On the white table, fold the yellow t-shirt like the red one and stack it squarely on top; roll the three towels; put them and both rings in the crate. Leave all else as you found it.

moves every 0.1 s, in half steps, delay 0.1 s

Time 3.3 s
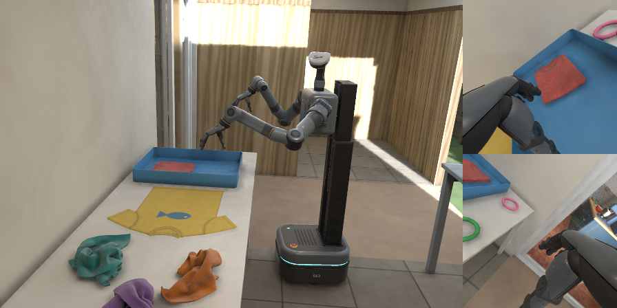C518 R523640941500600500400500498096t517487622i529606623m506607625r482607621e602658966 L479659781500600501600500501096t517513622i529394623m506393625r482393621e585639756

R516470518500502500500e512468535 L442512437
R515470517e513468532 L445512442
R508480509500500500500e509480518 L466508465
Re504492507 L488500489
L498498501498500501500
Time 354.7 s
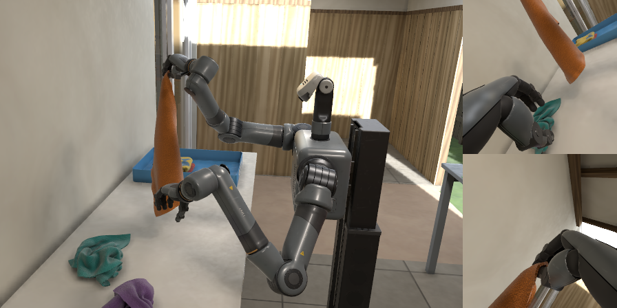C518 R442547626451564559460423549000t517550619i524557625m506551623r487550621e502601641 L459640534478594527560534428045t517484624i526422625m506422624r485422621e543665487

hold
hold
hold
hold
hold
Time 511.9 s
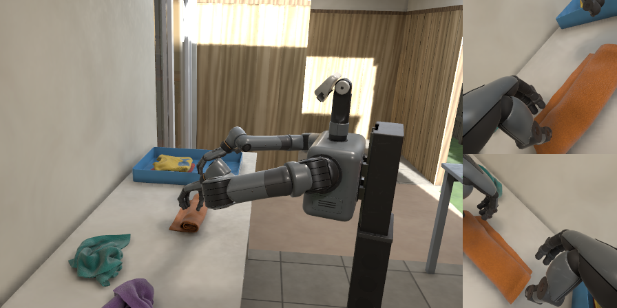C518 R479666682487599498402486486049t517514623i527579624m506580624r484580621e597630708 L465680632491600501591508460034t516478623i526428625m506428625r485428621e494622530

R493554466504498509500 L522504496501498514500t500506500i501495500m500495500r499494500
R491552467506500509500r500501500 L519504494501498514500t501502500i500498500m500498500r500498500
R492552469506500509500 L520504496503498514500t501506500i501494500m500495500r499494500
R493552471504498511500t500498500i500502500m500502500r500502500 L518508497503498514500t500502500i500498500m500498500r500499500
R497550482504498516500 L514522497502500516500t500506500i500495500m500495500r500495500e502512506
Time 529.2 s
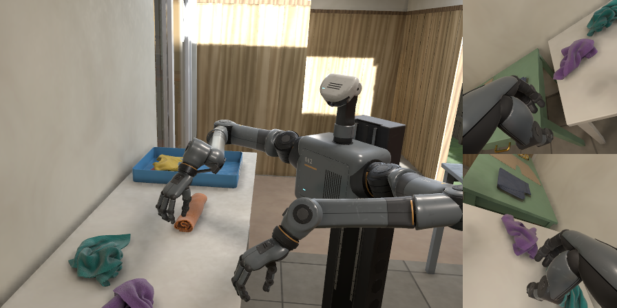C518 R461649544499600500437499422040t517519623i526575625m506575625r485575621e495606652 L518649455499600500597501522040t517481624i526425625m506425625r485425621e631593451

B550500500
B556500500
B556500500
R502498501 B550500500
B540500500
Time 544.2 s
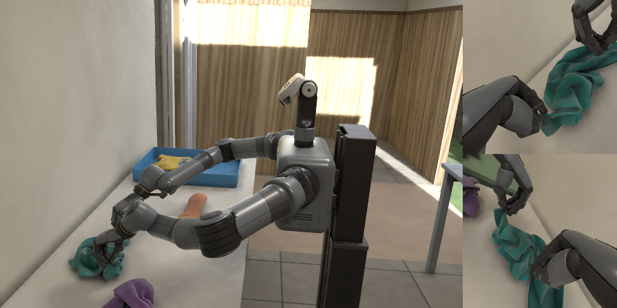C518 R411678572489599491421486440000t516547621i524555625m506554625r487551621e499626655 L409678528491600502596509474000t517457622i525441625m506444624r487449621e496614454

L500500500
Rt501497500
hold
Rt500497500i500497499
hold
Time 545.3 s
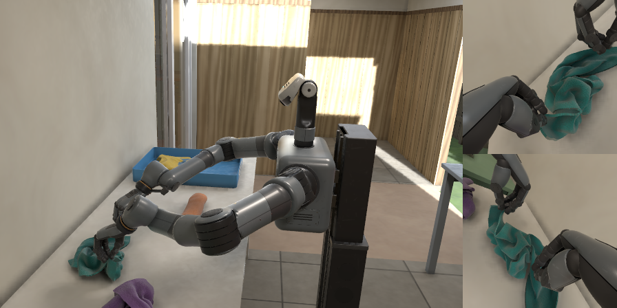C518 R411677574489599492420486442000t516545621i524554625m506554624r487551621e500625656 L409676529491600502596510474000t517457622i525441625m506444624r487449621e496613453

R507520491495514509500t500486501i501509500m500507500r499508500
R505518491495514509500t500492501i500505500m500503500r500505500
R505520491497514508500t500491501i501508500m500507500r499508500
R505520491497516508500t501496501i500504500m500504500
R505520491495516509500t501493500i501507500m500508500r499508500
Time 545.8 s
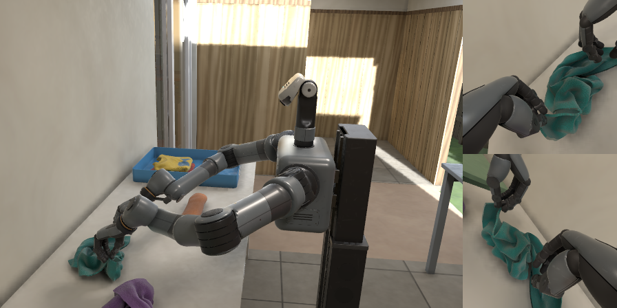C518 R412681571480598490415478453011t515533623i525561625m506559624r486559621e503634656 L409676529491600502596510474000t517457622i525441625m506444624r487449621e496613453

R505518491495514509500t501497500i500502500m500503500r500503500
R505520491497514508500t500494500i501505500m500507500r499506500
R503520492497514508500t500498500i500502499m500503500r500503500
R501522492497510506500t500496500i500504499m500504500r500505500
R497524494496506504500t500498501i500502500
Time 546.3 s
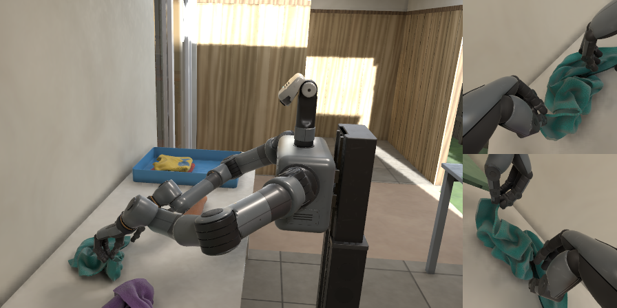C518 R413686569472595490411470466027t516525623i525569625m506569624r486568621e506645652 L409676529491600502596510474000t517457622i525441625m506444624r487449621e496613453

R495524494498506504500t500497500i500502500m500502500
R495524494499504506500t500498500i500502500m500502500r500502500e505516487
R496524496499504506500i500501500
R496524496498504504500t501498500i500501500m500502500
R497524494498504504500i500501500r500501500
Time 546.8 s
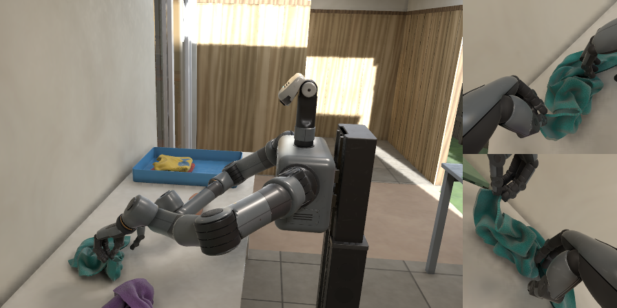C518 R412693568467594489411465471033t516522623i526572624m506572624r485572621e508650649 L409676529491600502596510474000t517457622i525441625m506444624r487449621e496613453

R497524494498504504500t500501500i500499500m500498500r500498500
R498516496499504506500t500505500i500498500m500498500r501494500
R498506498499502506500t500502500i500499500r500498500
R498502500499500506500t500503500i500499500m500499500r500496500
R498500500499500508500t501511498i499493499m500496499r500497500
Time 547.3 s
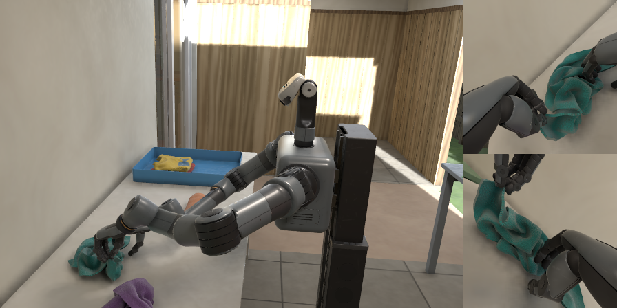C518 R411697566462592489412461475030t517524623i526571624m506571624r485569621e511655645 L409676529491600502596510474000t517457622i525441625m506444624r487449621e496613453

R498502500497500508500t502522494i499488497m500493498
R498502500497500508500t502524492i499486496m500492497r500497500
R498502500499500508500t502521492i499487496m500492498r500496500
R500502500499500506500t498488505i500504503m500500502
R500502498497500506500t499482507i501508503m500500503
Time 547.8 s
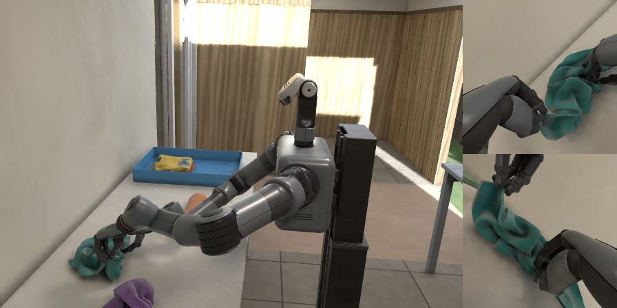C518 R410697566456589488415454475000t518546617i525559622m506562622r486564621e513658644 L409676529491600502596510474000t517457622i525441625m506444624r487449621e496613453

R498500498497500508500t499492504i500503501m500501501r500497500
R498502500499500508500t502516494i499490497m500495498r500496500
R498502500499500508500t504531486i498482493m500492496
R498500500497500508500t504526487i499485494m500492497
R498502500497500506500i499485494r500499500
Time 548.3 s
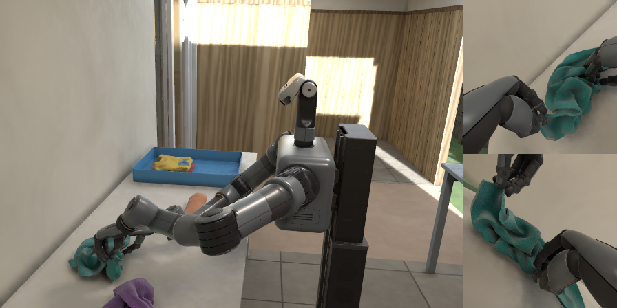C518 R409697566450585486418448476000t517543620i525560623m506558622r486559621e516662643 L409676529491600502596510474000t517457622i525441625m506444624r487449621e496613453

R498502500499500506500t504519490i499483494r500499500
R498500500499500506500t504519491m500497500r500498500
Rt504518491i498482493
R500502500t504518491i498481493m500495499r500498500
Rm500494498r500498500
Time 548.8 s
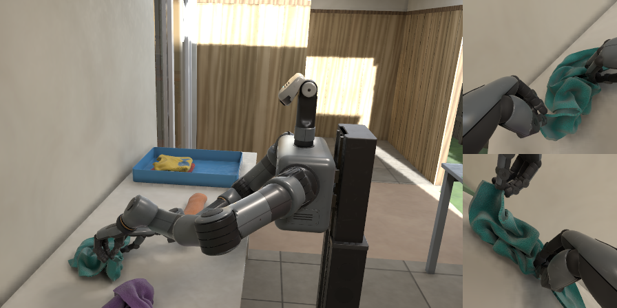C518 R409698566445582484421443478000t517553617i524556623m506556622r487557621e518664641 L409676529491600502596510474000t517457622i525441625m506444624r487449621e496613453

Rr500498500
Rt500487507i500502502m500501502r500498500
Rt500490506i500499501m500498502r500495500
Ri500497500r500495500
Rt500497503i499494500m500495500r501494500
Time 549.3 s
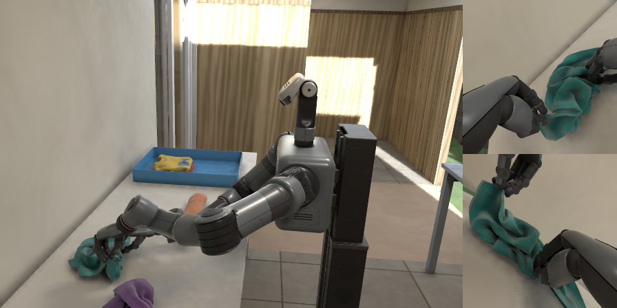C518 R409698566445582484421443477000t517546622i524557625m506556625r487552621e518664641 L409676529491600502596510474000t517457622i525441625m506444624r487449621e496613453

Rt500500502m500494500
Rt500501501i499493499m500494499
R500494502t501503499i499493498m500497498 L500498500
R502484504501500494500t503517493i499485495m500493496 L502496500
R504476504503500490500t505530485i498479491m500489494 L502494498
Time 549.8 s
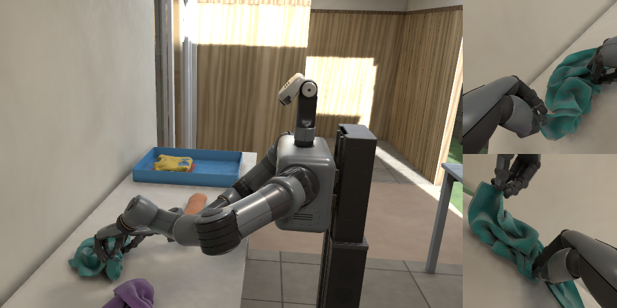C518 R409697566446582484421443477000t516545624i524554626m506552625r487547621e518664642 L410676529491600502596510474000t517457622i525441625m506444624r487449621e496613453

R504472504505500487500t506534482i498476489m500488494 L502494498
R504470504503500488500t506533482e474464523 L502494498
R506470503503500488500 L502494500500502502500
R504472504503500490500m500488493 L502494500
R504482502503500494500 L504496500
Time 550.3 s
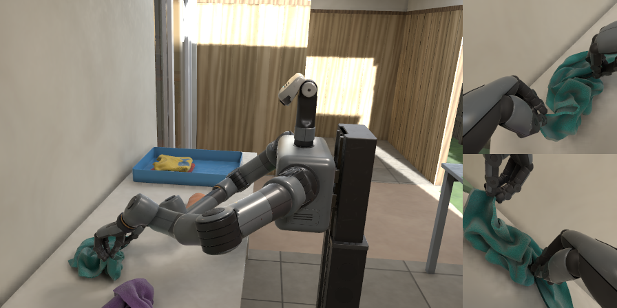C518 R410690567455588487415453476000t515548623i524553626m506552626r487547621e513656647 L410675529490599502596510473000t517457622i525441625m506444624r487449621e496612453

Rt502494501i500498499m500499499r500504500 L502498500
hold
R500500500i500498499
Rt501504498i500495498m500498499
Rt501508497i499494498m500497499
Rt501505498i500495498m500498499
Rt500501499i500498499m500499499
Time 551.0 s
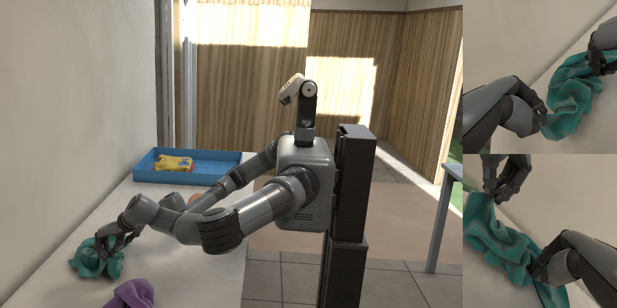C518 R411688567457589488414455475000t516543623i524553625m506551625r487551621e511654648 L410674529490599503596510473000t517457622i525441625m506444624r487449621e497612452

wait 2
R502496502t501502499i500497499 L502496500
R510484515502500496500t501501500i500498500m500500499r500501500 L500482502
R519472530501498494500t500498500i500501500m500502500r500502500 L498466504500500502500
R522464538501498494500t500491501i501507500m500508501r499508500 L499458506
R524464538503498492500t500494500i500505500m500504500r500504500 L499456506500500502500
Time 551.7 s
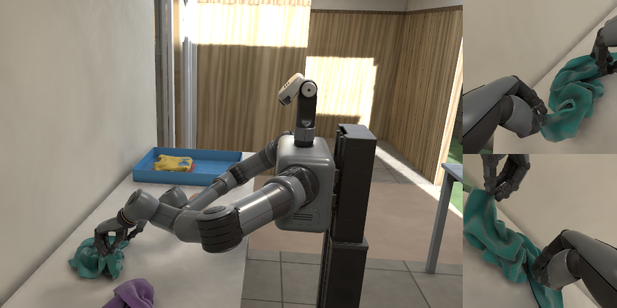C518 R413684572459591488413458475000t516542623i524554625m506553624r487553621e512652652 L410670529489599503596511473000t517457622i525441625m506444624r487449621e497610452

R524464536503498492500t500491500i501508500m500507500r499507500 L499458506
R524466534503498492500t500497500i500502500m500502500r500502500 L497460506500500502500
R524466534503498492500t500493500i501506499m500507500r499507500 L497458506
R524464536503498492500t501497500i500503499m500503500r500504500e508454539 L499458506502500502500
R522464536501498492500t501493501i501507500m500507500r499508500 L499458506
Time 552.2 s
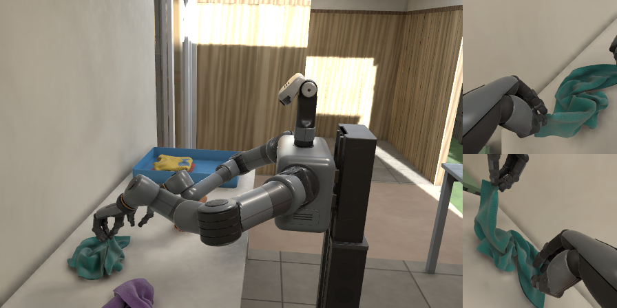C518 R420675581466594490411465472014t516531623i525562625m506562624r486562621e515643663 L409659531488599503595513473000t517457622i525441625m506444624r487449621e497606452

R522464536501496492500t501497500i500502500m500503500r500503500 L499456506500500502500
R524464540502496496500t500495500i500505500m500506500r500505500 L502444514501500506500
R527464541500494500500t500498500i500502500m500502500r500502500 L506430519503502508500e502470502
R529464543500494500500t500496500i500505500m500505500r500504500 L511422523503502508500
R531464545500494500500i500502500m500502500 L513420525503502508500
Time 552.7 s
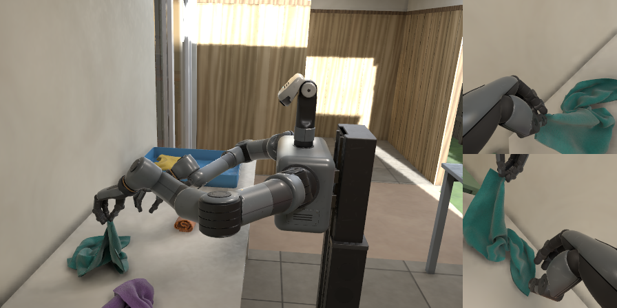C518 R427666592470595489411468468026t517526623i525568624m506568625r486568621e521632674 L410643535483598505595518473000t517456622i525441625m506444624r487449621e497601452

R529464545500494502500t500496500i500504500m500504500r500504500 L511422525503502510500
R527466543500494502500i500502500 L509424525503502510500
R527466543500494500500t500496500i500504500m500504500r500504500 L509424523503502508500
R529466543500494500500r500502500 L509424523503502508500
R529466543498494502500t500496500i500503500m500503500r500503500e555434524 L509422525501500510500
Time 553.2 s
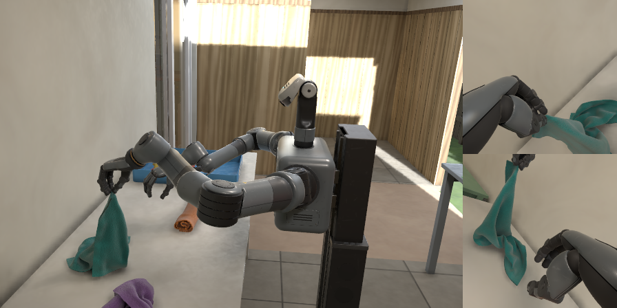C518 R434656604470595488413467463036t517521623i526573625m506573625r485574621e533620683 L412623541475597508592526472000t517456622i525441625m506444624r487449621e497595454

R529464543498494502500i500502500m500502500e555430520 L511420525501500510500m500509495
R529464543500494500500t500497500i500503500m500503500r500503500 L511422525503502510500
R527466541500494500500 L511426523503502510500
R521470530498492502500t500498500i500502500m500502500r500502500 L512426521503502510500
R516476520498492502500t500498500r500502500 L514426517503500512500m500509496
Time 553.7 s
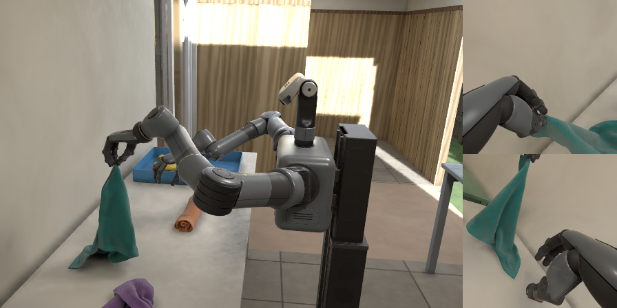C518 R441648614469594485415466459044t517517623i526577625m506577625r485577621e547603687 L415604547468594510590534471000t517456622i525441625m506444624r487449621e495590457

R514476515498494502500i500501500m500501500 L514426517505500511500e501474510
R514476515500494502500i500501500m500501500 L514426519505500511500
R514476515498494502500 L516426518503500512500
R513476513498494502500t500499500i500501500m500501500r500501500 L516428518503500512500
R513478513498494502500 L514426517503500512500
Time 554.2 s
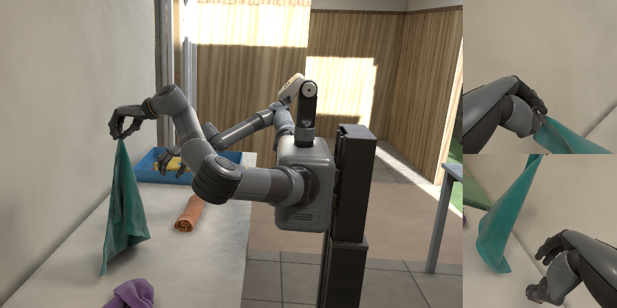C518 R445641619468593481419463454047t517515623i526578625m506579625r485579621e555592686 L419582553457589514585545473000t517456622i525441625m506444624r487449621e494584460

R514478515498494502500i500501500m500501500 L514428517503500512500
R514476515498494502500 L516428516504500514500
R514476515498494502500t500499500i500501500m500501500r500501500 L516428518506500513500e498476516
R514476515500494502500 L516426516505500511500e498474518
R513480513500494502500 L514432517503500510500e496476521
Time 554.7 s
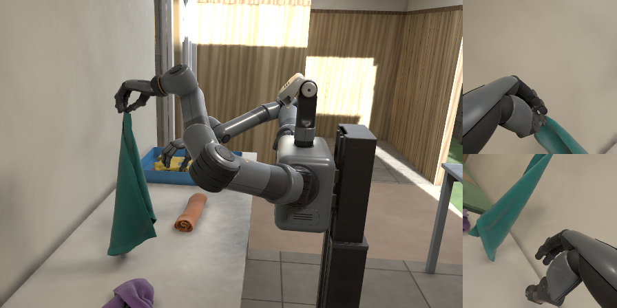C518 R449634623467592478423460450049t517514623i527579625m506580625r484580621e562584684 L422562557447583517579555475000t517456621i525441625m506444624r487449621e493578464

R509488507 L509458511501500508500
L502486504500500504500
R500500500
L498500498
hold
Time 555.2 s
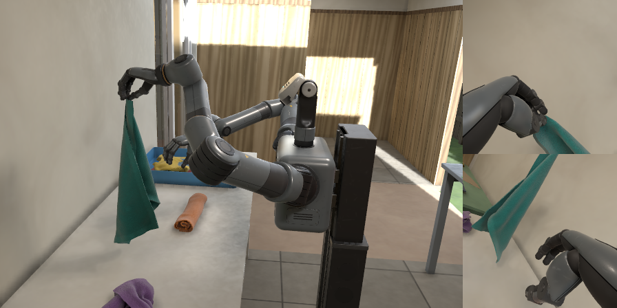C518 R450632625466592478424460449049t516514623i527580625m506580625r484580621e565581683 L423555559444581518577559475000t517456621i525441625m506444624r487449621e492575467

hold
hold
L502500500
L502500500
hold
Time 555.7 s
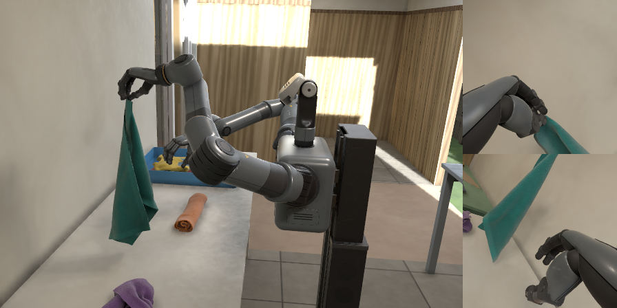C518 R450632625467592478424460449049t516514623i527580625m506580625r484580621e565581683 L424555559444581518577559475000t517456621i525441625m506444624r487449621e492575467

hold
hold
hold
hold
hold
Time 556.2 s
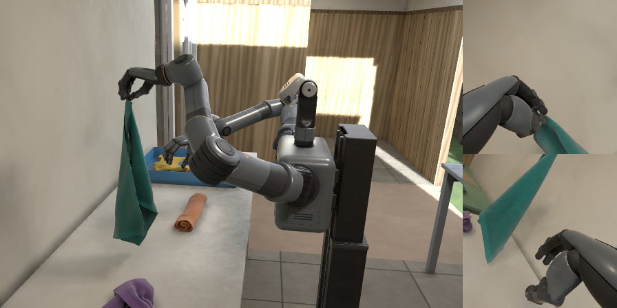C518 R450632625467592478424460449049t516514623i527580625m506580625r484580621e565581683 L424555559444581518577559475000t517456621i525441625m506444624r487449621e492575467

hold
hold
hold
hold
hold
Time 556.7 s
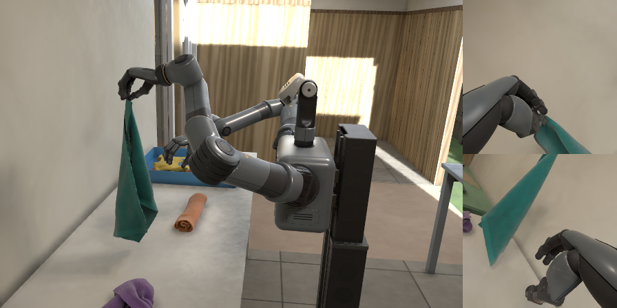C518 R450632625467592478424460449049t516514623i527580625m506580625r484580621e565581683 L424555559444581518577559475000t517456621i525441625m506444624r487449621e492575467

hold
hold
hold
hold
hold
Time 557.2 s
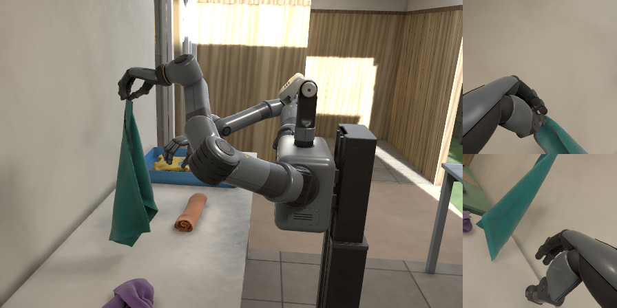C518 R450632625467592478424460449049t516514623i527580625m506580625r484580621e565581683 L424555559444581518577559475000t517456621i525441625m506444624r487449621e492575467

hold
hold
hold
hold
hold
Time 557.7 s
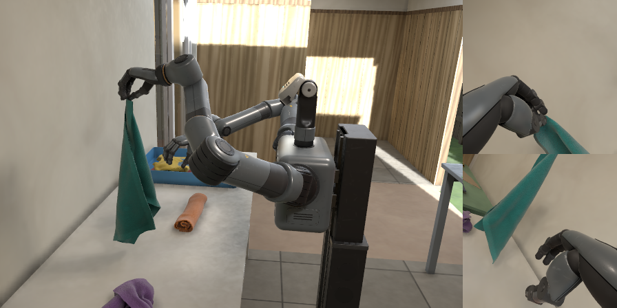C518 R450632625467592478424460449049t516514623i527580625m506580625r484580621e565581683 L424555559444581518577559475000t517456621i525441625m506444624r487449621e492575467

hold
hold
hold
hold
hold
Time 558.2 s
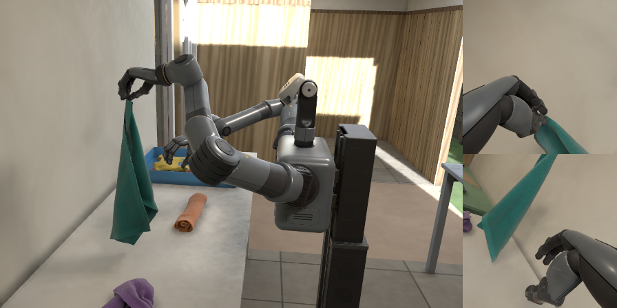C518 R450632625467592478424460449049t516514623i527580625m506580625r484580621e565581683 L424555559444581518577559475000t517456621i525441625m506444624r487449621e492575467

hold
hold
hold
hold
hold
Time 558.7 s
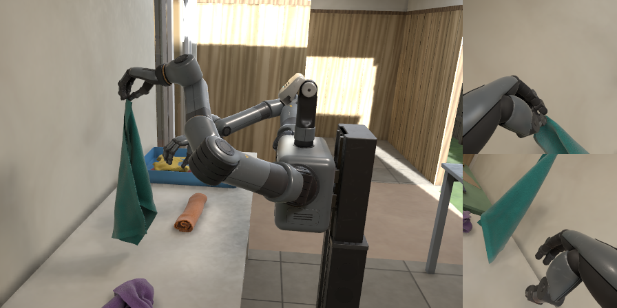C518 R450632625467592478424460449049t516514623i527580625m506580625r484580621e565581683 L424555559444581518577559475000t517456621i525441625m506444624r487449621e492575467

hold
hold
hold
hold
hold
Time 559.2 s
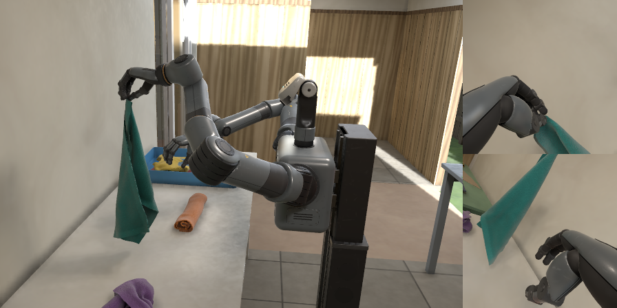C518 R450632625467592478424460449049t516514623i527580625m506580625r484580621e565581683 L424555559444581518577559475000t517456621i525441625m506444624r487449621e492575467

hold
hold
hold
hold
hold
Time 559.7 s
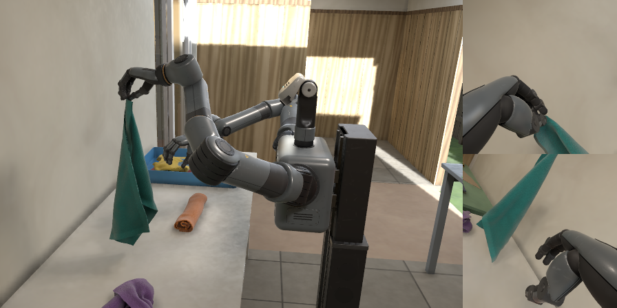C518 R450632625467592478424460449049t516514623i527580625m506580625r484580621e565581683 L424555559444581518577559475000t517456621i525441625m506444624r487449621e492575467

hold
hold
hold
hold
hold
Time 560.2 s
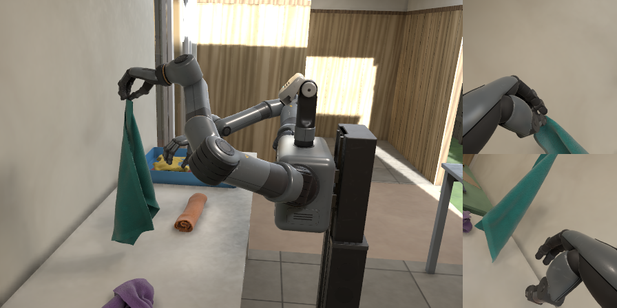C518 R450632625467592478424460449049t516514623i527580625m506580625r484580621e565581683 L424555559444581518577559475000t517456621i525441625m506444624r487449621e492575467

hold
hold
hold
hold
hold
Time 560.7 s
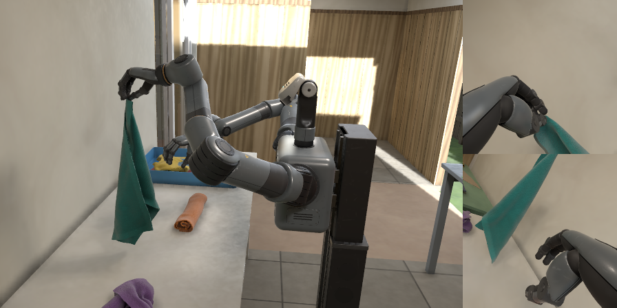C518 R450632625467592478424460449049t516514623i527580625m506580625r484580621e565581683 L424555559444581518577559475000t517456621i525441625m506444624r487449621e492575467

hold
hold
hold
hold
hold
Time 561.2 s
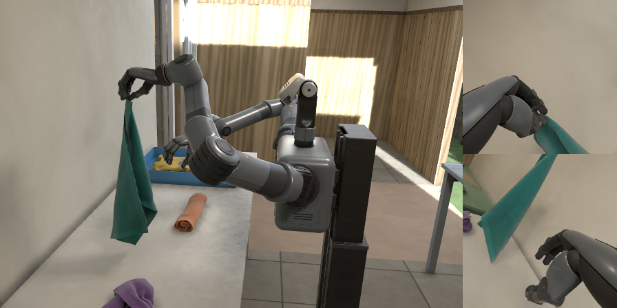C518 R450632625467592478424460449049t516514623i527580625m506580625r484580621e565581683 L424555559444581518577559475000t517456621i525441625m506444624r487449621e492575467

hold
hold
hold
hold
hold
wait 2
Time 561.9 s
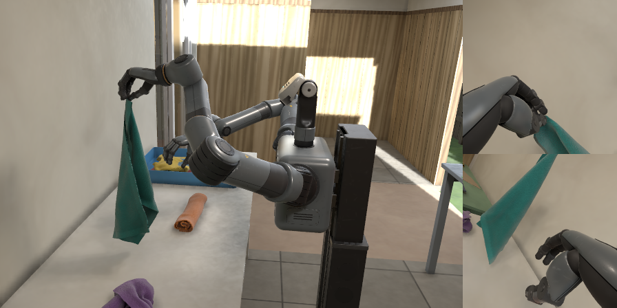C518 R450632625467592478424460449049t516514623i527580625m506580625r484580621e565581683 L424555559444581518577559475000t517456621i525441625m506444624r487449621e492575467

hold
hold
hold
hold
hold
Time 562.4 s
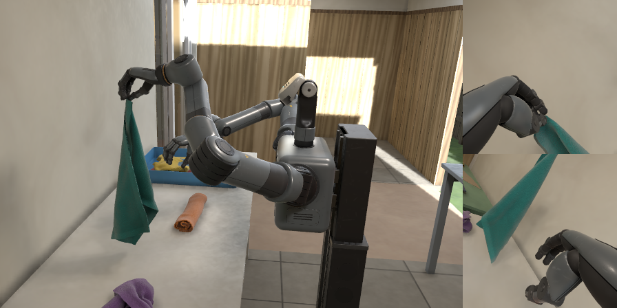C518 R450632625467592478424460449049t516514623i527580625m506580625r484580621e565581683 L424555559444581518577559475000t517456621i525441625m506444624r487449621e492575467

hold
hold
hold
hold
hold
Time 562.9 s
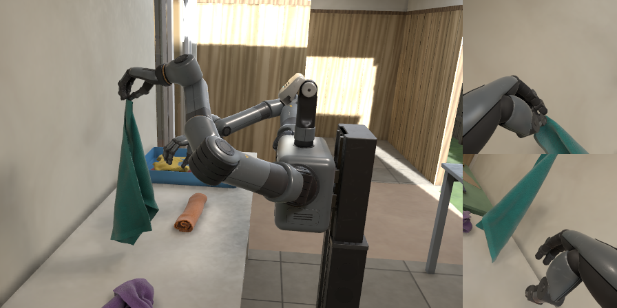C518 R450632625467592478424460449049t516514623i527580625m506580625r484580621e565581683 L424555559444581518577559475000t517456621i525441625m506444624r487449621e492575467

hold
hold
L504500500
R502500500 L518502496500500498500
R504502502m500499500r500499500 L533506490500500496500
R506504501500502498500 L541508487497500494500
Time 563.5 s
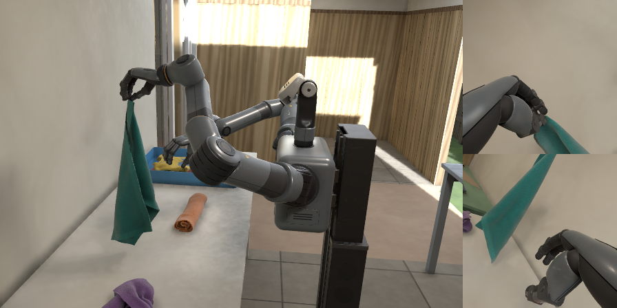C518 R450632625467592478424460449049t516514623i527580625m506580625r484580621e565581683 L426555559445581518577558475000t517456621i525441625m506444624r487449621e493575467

R506504499t500501500 L543508487497500494500
R506504501502502498500i500499500 L541508489499500494500
R504504502i500500501 L539510490499500494500
R504504502502502500500i500499500m500499500 L539510490497500494500
R504504502r500499500 L541510489497500494500
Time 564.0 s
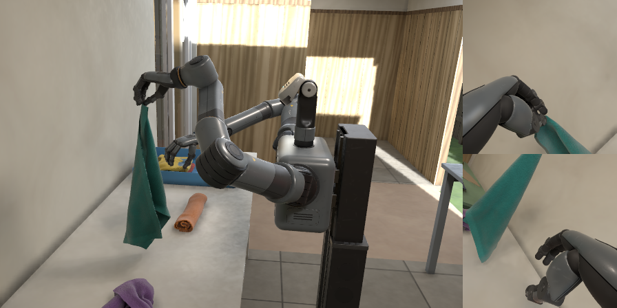C518 R452634625468592479423461450048t517514623i527580625m506579625r485579621e566580682 L437558556449584517580554474000t517456621i525441625m506444624r487449621e497575462

R506504501500502498500t500501500 L541508489497500494500e522492483
R506506501500502498500 L537510490497500494500
R504506500502502498500t500505500i500497500m500499500 L522520496
R504506500502504498500t500501500i500499500r500499500 L502530502
R502508500502504498500t500503500i500498500m500498500 L490538503500500498500
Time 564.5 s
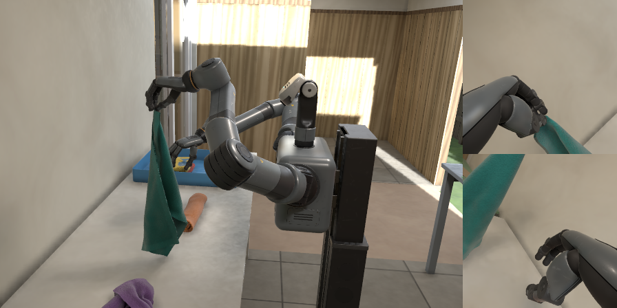C518 R453635625469593480421463451044t517517623i526577625m506578625r485579621e567580682 L446562554452586515582551473000t517456621i525441625m506444624r487449621e501574458

R502508500502502498500t500499500i500501500m500499500 L490538503
R504508500502502496500i500500501 L494536505
R506506497502504496500i500501500 L493536507
R504506498i500499500 L483540510
R502508500502502498500r500499500 L471542515500502502500
